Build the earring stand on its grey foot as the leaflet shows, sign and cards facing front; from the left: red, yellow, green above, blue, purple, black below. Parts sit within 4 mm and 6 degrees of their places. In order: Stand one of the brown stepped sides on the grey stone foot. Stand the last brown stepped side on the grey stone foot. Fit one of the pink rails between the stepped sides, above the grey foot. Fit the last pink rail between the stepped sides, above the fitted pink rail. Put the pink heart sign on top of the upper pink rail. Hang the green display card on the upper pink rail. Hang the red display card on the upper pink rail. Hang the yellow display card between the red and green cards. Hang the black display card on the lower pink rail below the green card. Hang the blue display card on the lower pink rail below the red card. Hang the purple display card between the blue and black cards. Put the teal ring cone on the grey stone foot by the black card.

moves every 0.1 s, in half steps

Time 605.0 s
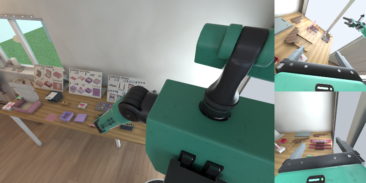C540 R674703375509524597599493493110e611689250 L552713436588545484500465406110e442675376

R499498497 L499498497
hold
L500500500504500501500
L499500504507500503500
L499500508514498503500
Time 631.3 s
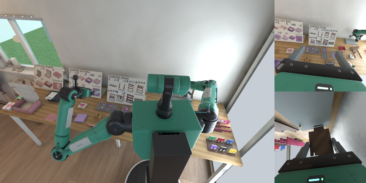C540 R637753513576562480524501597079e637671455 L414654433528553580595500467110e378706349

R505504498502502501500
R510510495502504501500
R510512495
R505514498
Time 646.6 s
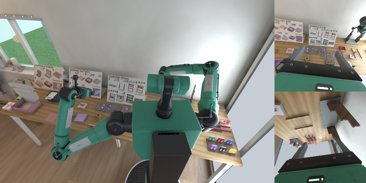C540 R583708497557581489522498597095e626631456 L414654433528553580595500467110e378706349

hold
hold
hold
hold
R503500499503500499500
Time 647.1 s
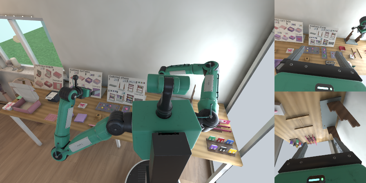C540 R583708497557581489522497597095e626632456 L414654433528553580595500467110e378706349

R506500500504498500500
R510502502506496500500
R513504505509494499500e511508498
R517504507510492497500e516514498
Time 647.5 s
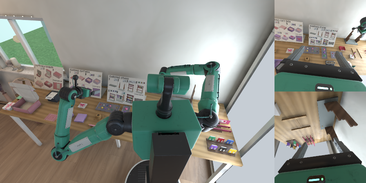C540 R585709498558581495519492598095e628632456 L414654433528553580595500467110e378706349

R518504509511490498500e517510496
R516506513515488499500e519510495
R516506515519486501500e522512493
R512506520523484502500e525510490
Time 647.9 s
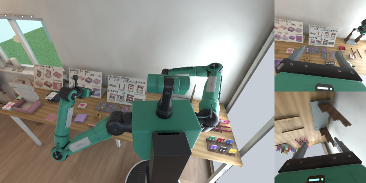C540 R588711502558580511509480598095e633634454 L414654433528553580595500467110e378706349

R510504525524482505500e528510489
R505500530526478506500e530512488
R501496530529476507500e534512485
R495492530531472508500e534514483
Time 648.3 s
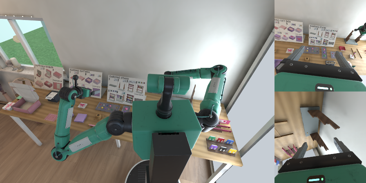C540 R589711509551578537494460592095e639636451 L414654433528553580595500467110e378706349

R490484531533470509500e537518482
R485478528535468509500e538518480
R477472525537464510500e538518478
R469462518538462508500e539518477
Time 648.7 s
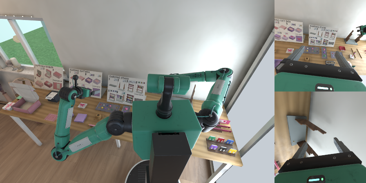C540 R584706515532567567476437574095e648640447 L414654433528553580595500467110e378706349

R464452510539460509500e541518473
R457444500541458510500e544520470
R442432495542450508500
R416422495542438501500
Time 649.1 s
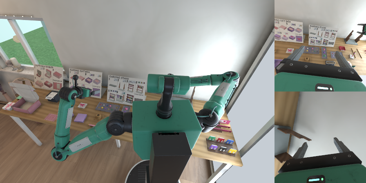C540 R572693516500543590460417540095e657643441 L414654433528553580595500467110e378706349

R394420495540428492500e515490484
R384426485538424485500e505480491
R383434465538422478500e503482493
R391444445539422472500e503482493
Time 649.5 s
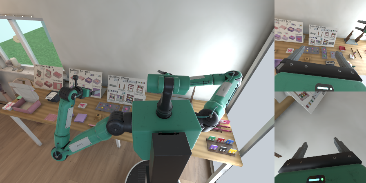C540 R547678511452520585441420486095e658640438 L414654433528553580595500467110e378705349

R400456427540422468500e505484491
R412470412542422465500e505484491
R427490401541424460500e501480492
R444506395543424457500e501482492
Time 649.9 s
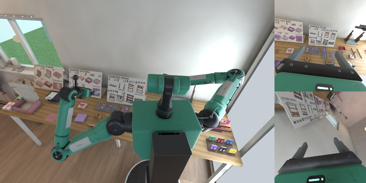C540 R530673495420517557444445438095e659636436 L414654433528553580595500467110e378706349

R463524391543426455500e501482492
R484540393542428452500
R505556399542430448500
R527564409540432447500
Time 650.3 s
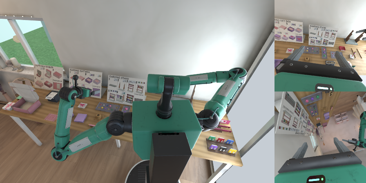C540 R526683469410541513482491402095e660632434 L414654433528553580595500467110e378706349

R542564420541434445500e500482494
R552554428543434444500e498480495
R556536440547436445500e495478496
R561524459551440447500e491478496
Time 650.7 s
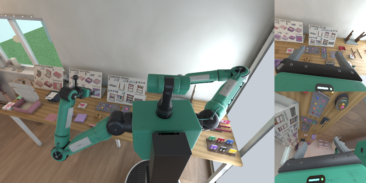C540 R537693455432573493533522408095e660628432 L414654433528553580595500467110e378706349

R567514481551446445500e493478497
R573506500552454443500e493478497
R576496519551460445500e491478496
R576482532549466446500e491478496
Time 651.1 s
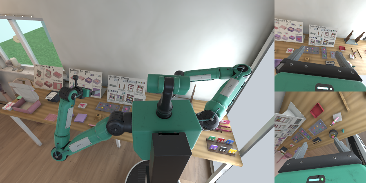C540 R553694456468594508572530437095e659624431 L414654433528553580595500467110e378706349

R572470541549474446500e490478498
R568458546549480451500e488480498
R564446546546486454500e493482497
R559438542543492457500e493482497
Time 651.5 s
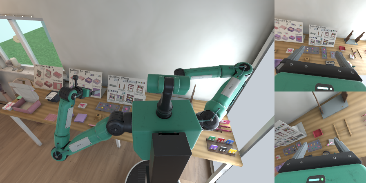C540 R567684466499592539588519457095e658620429 L414654433528553580595500467110e378705349

R554432538541494460500e493484497
R547430533539498466500e494486498
R541430527536500469500e494486498
R535434520532502472500e494486498
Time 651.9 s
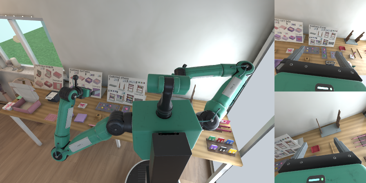C540 R577669473520575563593507463095e658617428 L414654433528553580595500467110e378705349

R531438514530504477500e494490498
R527444508524504482500e496492499
R524450505521504485500e497492497
R520458504518504488500e496494499
